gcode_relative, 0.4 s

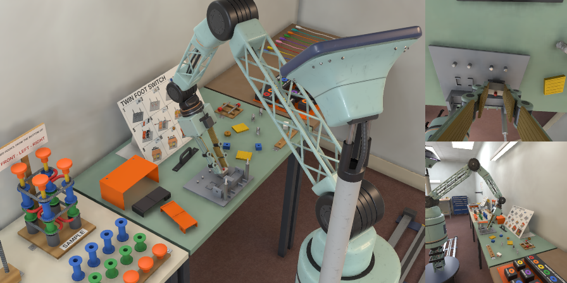R 644 -274 55, -48 -6 -88, -2 -100 7, 34. Base. Camera -325 1177 1443, 46 -66 -59, -82 -57 1

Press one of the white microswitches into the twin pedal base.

G91 G1 X1.4 Y-0.1 Z-5.3 A2.7 B4.4 C0.3 S24.8
